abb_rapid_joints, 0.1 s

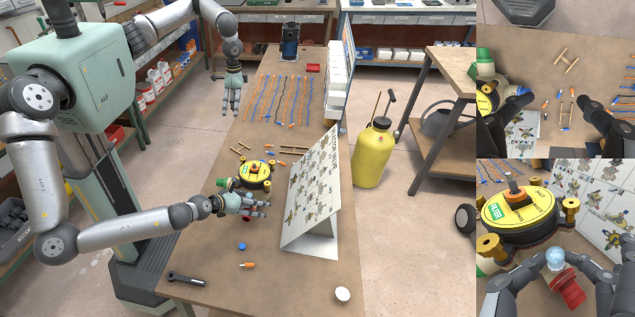R joints 23 40 -46 97 -31 -8 130, 575 -53 113, 47 72 -51, 84 -54 1, 19, tips 0 -19 144, 23 87 141, 0 17 146, -23 87 141. L joints 112 58 -110 120 -83 9 60, 454 301 285, 0 0 -100, -1 100 0, 57, tips 0 38 145, 23 -103 129, 0 -36 147, -23 -103 129. Torso joints 819. Base. Camera 725 -681 857, -21 73 -65, 97 23 -5
T_ROB_R: MoveAbsJ [23.1,40.2,-45.9,97.4,-30.8,-8.2,130.0], vmax, fine, tool0;
T_ROB_R: g_MoveTo 19.2;
T_ROB_R: Set_thumb [0.0,-19.5,144.3];
T_ROB_R: Set_index [23.0,86.5,140.9];
T_ROB_R: Set_middle [0.0,17.5,146.2];
T_ROB_R: Set_ring [-23.0,87.1,141.2];
T_ROB_L: MoveAbsJ [112.4,58.4,-110.3,119.5,-83.3,9.1,60.0], vmax, fine, tool0;
T_ROB_L: g_MoveTo 56.8;
T_ROB_L: Set_thumb [0.0,38.1,144.6];
T_ROB_L: Set_index [23.0,-102.8,128.8];
T_ROB_L: Set_middle [0.0,-36.5,146.5];
T_ROB_L: Set_ring [-23.0,-102.7,128.9];
Set_torso [818.6];
Set_base [0.0,0.0,0.0];

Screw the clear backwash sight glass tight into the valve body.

T_ROB_R: MoveAbsJ [15.5,38.3,-44.2,104.2,-18.8,-21.7,131.1], vmax, fine, tool0;
T_ROB_R: g_MoveTo 4.5;
T_ROB_R: Set_thumb [0.0,-12.5,142.3];
T_ROB_R: Set_index [23.0,83.5,142.9];
T_ROB_R: Set_middle [0.0,5.5,142.2];
T_ROB_R: Set_ring [-23.0,88.1,140.2];
T_ROB_L: MoveAbsJ [112.3,58.2,-110.3,119.4,-83.3,9.1,60.0], vmax, fine, tool0;
T_ROB_L: g_MoveTo 57.1;
T_ROB_L: Set_thumb [0.0,37.7,144.7];
T_ROB_L: Set_index [23.0,-103.1,128.5];
T_ROB_L: Set_middle [0.0,-36.3,146.5];
T_ROB_L: Set_ring [-23.0,-102.4,129.5];
Set_base [-0.1,0.1,0.0];
